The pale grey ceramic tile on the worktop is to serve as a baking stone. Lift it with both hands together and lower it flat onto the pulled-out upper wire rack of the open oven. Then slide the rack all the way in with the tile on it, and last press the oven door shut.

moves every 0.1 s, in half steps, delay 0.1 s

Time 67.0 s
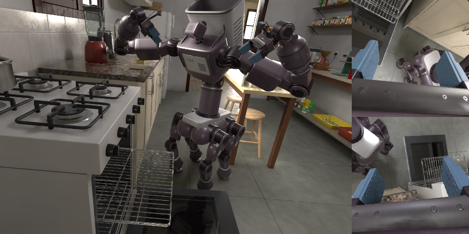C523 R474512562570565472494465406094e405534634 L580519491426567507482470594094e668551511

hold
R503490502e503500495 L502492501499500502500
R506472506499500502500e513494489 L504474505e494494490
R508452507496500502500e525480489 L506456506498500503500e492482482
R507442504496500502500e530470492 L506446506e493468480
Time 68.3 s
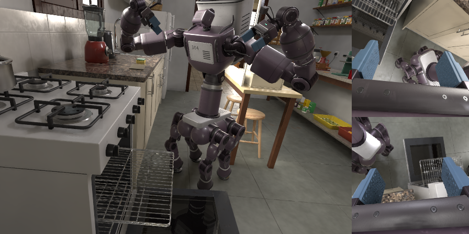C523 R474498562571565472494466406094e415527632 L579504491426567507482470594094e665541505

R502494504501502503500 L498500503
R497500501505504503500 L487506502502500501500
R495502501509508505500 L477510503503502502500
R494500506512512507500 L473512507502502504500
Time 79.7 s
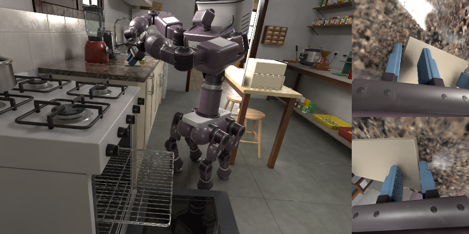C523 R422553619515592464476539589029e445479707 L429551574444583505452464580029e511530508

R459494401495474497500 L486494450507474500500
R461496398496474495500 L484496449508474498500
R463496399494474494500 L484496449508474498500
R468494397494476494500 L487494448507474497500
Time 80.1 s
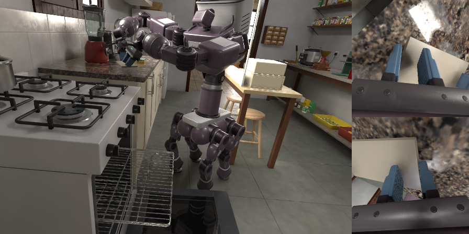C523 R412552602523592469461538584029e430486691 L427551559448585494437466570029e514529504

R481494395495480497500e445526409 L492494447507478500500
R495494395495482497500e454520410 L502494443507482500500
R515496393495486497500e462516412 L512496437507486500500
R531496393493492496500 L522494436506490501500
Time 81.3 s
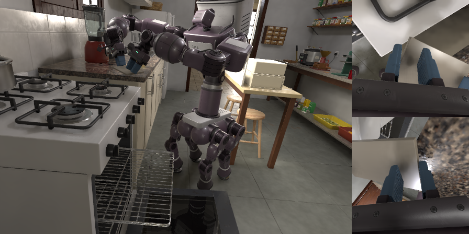C523 R427552547529592473451538578029e414493641 L448550506455588485424472559029e547529475

R578494393492504498500 L549496425505504503500e577492464
R578494393 L549496425507504504500
R578494393493502496500e519502397 L549498425507504504500
R578494393493504496500 L549498425505504503500
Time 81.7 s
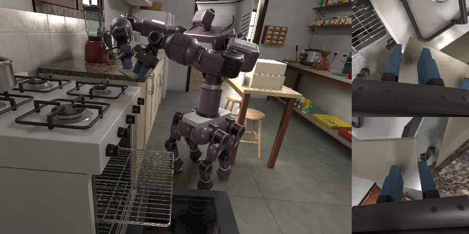C523 R440552528528592472453538580029e416494622 L460550487456588486426472561029e564527468

R578494393492504498500 L549496425505504503500
R577496394492504498500 L548498426505504503500
R577494394 L547498425505504503500
R577492394493504496500 L549498425506504501500
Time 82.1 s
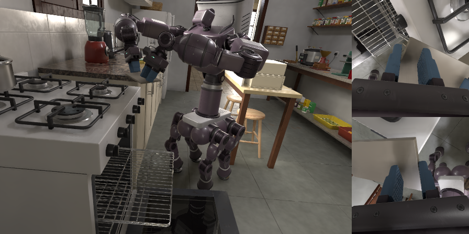C523 R453552509527592471456538581029e423495602 L472550468456589486427474563029e579524464

R578492393492504498500 L549496425507504504500
R577494394492504498500 L549498425505504503500
R577494394492504498500e568506405 L548500424505504503500
R576496396492504498500e575508410 L546500427505504503500
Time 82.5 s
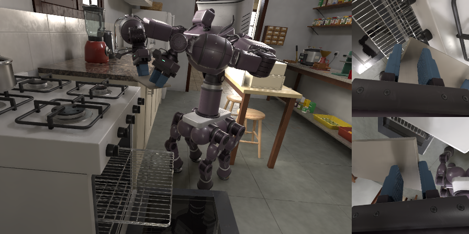C523 R467552490526592471458538582029e435496583 L484550448457589486428475565029e591522463

R573502404492504498500e574514418 L544506433505506503500
R569510415492506498500 L538514444505506503500
R563526433492508498500 L530528462505508503500
R558538446492508498500 L523540474505508503500
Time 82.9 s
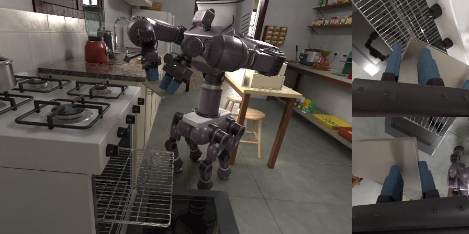C523 R479554474525592470461538584029e448499569 L495552432457589488430476568029e598521464

R551550465491510499500 L516554493506510506500
R545562480491512499500 L509568508506512506500
R541574494491512499500 L501580522506514506500
R537582501491514499500 L497586528506514506500
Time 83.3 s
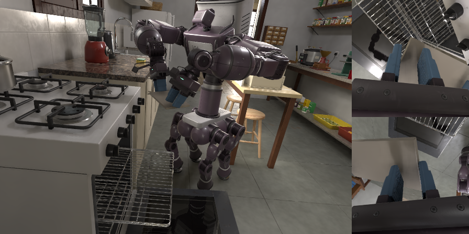C523 R487566470521592467467538586029e453505565 L501564427455589490436476573029e602526465

R536584505491514499500 L497590536506514506500
R535584507491512499500 L499590537508514507500
R534584506491512499500 L497592536508516507500
R533586503491514499500 L497592536507516504500
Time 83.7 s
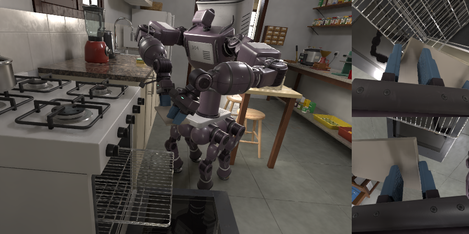C523 R494585474516592464476539589029e456511564 L502582429453588494444475579029e603535467

R533586503493514500500e533536484 L499592537507514504500
R533584503493512500500e535536484 L499592537507514504500
R531582502493512500500 L501592538508514507500
R531584502493512500500 L500594539509514505500
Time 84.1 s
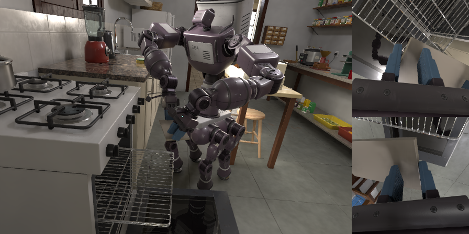C523 R500604477510592463485539591029e462519561 L503601432451587499453475585029e603544470

R530584501492512502500 L500594539507516504500
R529580499492512502500 L499590537507516504500
R527574498493510500500 L501586538507514504500
R524568495493510500500e543550495 L499578537507512504500
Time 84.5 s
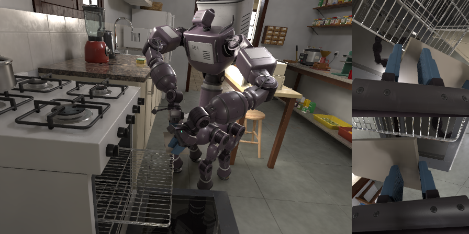C523 R506622481505592462493539592029e470531559 L505619436450586504463474589029e600553474

R519556495492508502500e539542497 L498566534508510502500
R514542492492504502500e532536501 L498552531508508502500
R507528488493502500500 L497538528
R505518487493500500500 L497528528508504502500
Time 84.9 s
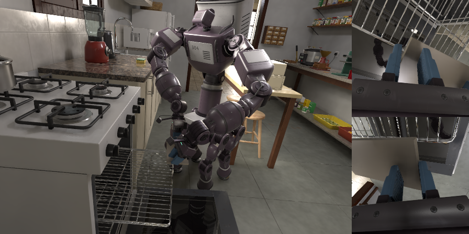C523 R510634483501592461499539592029e476538559 L506631438449586507469474592029e598559477

R500506484
hold
hold
hold
